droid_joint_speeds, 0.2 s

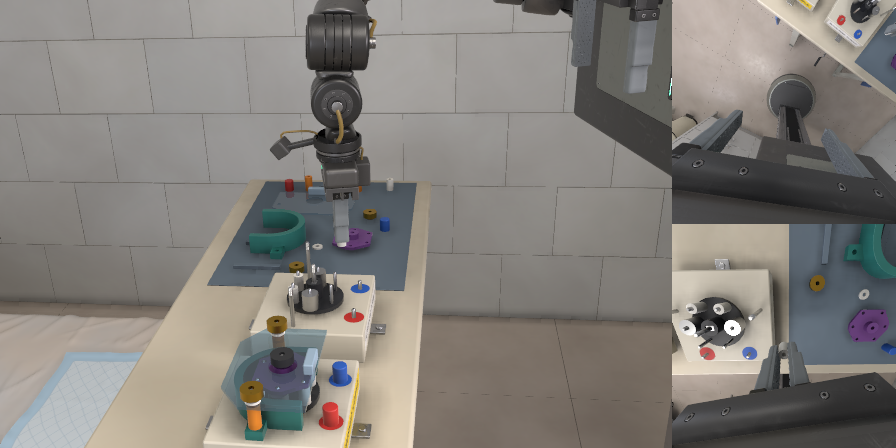R joints 99 19 -112 102 -70 4 -2, 506 -149 105, 0 0 -100, -9 -100 0, 12. L joints 143 27 -83 144 -59 51 -135, 256 142 403, 0 0 -100, 0 -100 0, 110. Torso joints 828. Base. Camera 684 932 623, -14 -90 -42, -98 18 -4

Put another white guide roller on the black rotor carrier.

[0.12, -0.47, -0.09, -0.41, 0.12, 0.26, 0.44, 1.00, -0.01, -0.01, 0.00, 0.01, 0.01, -0.02, 0.01, 0.00, 0.005, 0.000, 0.000, 0.00]
